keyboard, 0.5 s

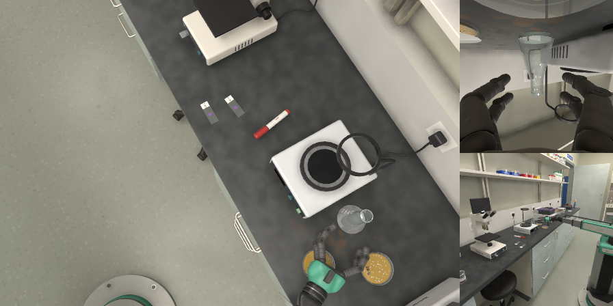R 312 1083 13, 59 16 80, -81 0 59, 84, tips 18 -50 146, 18 50 146, -18 50 146, -18 -50 146. Camera 1181, 0 97 23, 100 0 0

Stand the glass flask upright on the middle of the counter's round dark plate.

> d32 f6 w44 k1 e1 j1 x11 thumb 0 3 0 index 0 -7 0 middle 0 -7 0 ring 0 7 0
